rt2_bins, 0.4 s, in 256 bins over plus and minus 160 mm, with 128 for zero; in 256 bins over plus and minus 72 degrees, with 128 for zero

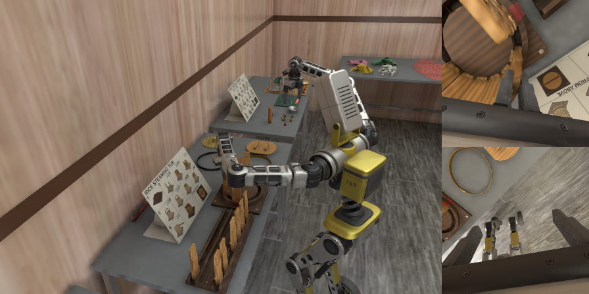R 516 -232 402, 0 0 -100, 0 -100 0, 110. L 489 312 155, 0 0 -100, 36 93 0, 10. Base. Camera -597 1200 1117, 68 -54 -50, -64 -77 -4

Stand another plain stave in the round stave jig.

0 128 128 128 128 128 128 0 128 127 127 128 128 128 172 128 128 128
